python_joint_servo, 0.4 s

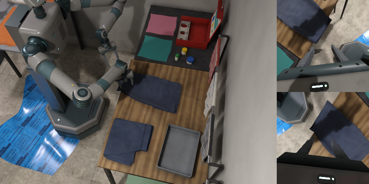R joints 82 32 -96 102 82 -72 -45, 600 -92 910, 4 15 -99, 90 43 10, 76. L joints 77 38 -106 139 42 -74 57, 451 92 895, 33 -24 -91, -77 -63 -11, 75. Torso joints 765. Base. Camera 954 -1094 2436, -14 53 -84, 97 22 -2
right.servo_j([1.429, 0.552, -1.674, 1.776, 1.425, -1.262, -0.787])
right.gripper.move(0.076)
left.servo_j([1.347, 0.671, -1.858, 2.432, 0.726, -1.298, 0.991])
left.gripper.move(0.075)
torso.move(0.765)
base.move(0.000, 0.000, 0.000)

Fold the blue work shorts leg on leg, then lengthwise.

right.servo_j([1.377, 0.637, -1.689, 2.052, 1.119, -1.211, -0.430])
right.gripper.move(0.068)
left.servo_j([1.347, 0.612, -1.944, 2.462, 0.550, -1.396, 0.886])
left.gripper.move(0.069)
